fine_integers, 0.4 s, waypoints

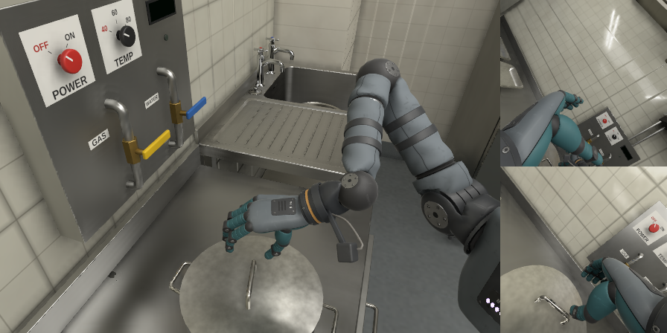R 420 -297 292, 24 -27 -93, 86 -38 34, 59, tips 15 10 125, 21 84 125, 4 84 126, -12 85 122, -28 86 109. L 303 57 586, 13 -98 17, -99 -14 -3, 96, tips 15 12 123, 21 -106 124, 4 -106 125, -13 -107 122, -28 -104 102. Camera 603 98 794, -34 -74 -59, -91 42 0
42037,-29737,29246,23468,14800,922,5914,1534,1000,12473,2069,8444,12525,372,8383,12563,-1231,8516,12160,-2767,8594,10925,30331,5670,58570,11590,-10445,14131,9600,1501,1196,12309,2112,-10563,12425,398,-10617,12531,-1257,-10691,12154,-2816,-10435,10223

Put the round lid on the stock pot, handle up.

42444,-29962,31834,23459,14791,907,5951,1542,972,12474,2064,8382,12586,362,8480,12572,-1290,8545,12131,-2742,8610,10922,30378,5647,58562,11591,-10443,14125,9600,1501,1196,12309,2112,-10563,12424,398,-10617,12531,-1257,-10691,12154,-2816,-10435,10223
